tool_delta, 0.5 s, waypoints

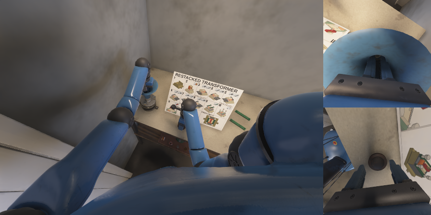R 141 753 355, 0 100 0, 43 0 90, 67. L -100 642 538, 0 100 0, -99 0 11, 14. Base. Head -17 57. Camera 798, 0 84 54, 100 0 0

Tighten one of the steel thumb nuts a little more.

R500501501500500500500 L502501502501501637516 B500500499
